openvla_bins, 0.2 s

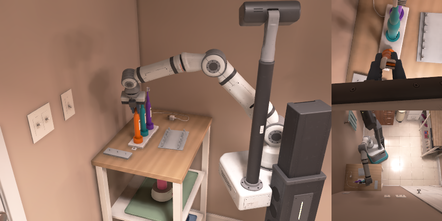R -147 0 1575, 5 63 77, 100 3 -8, 15. Base. Camera 884, -2 -90 -44

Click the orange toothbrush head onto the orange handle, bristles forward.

128 128 128 128 128 128 75 128 128 128
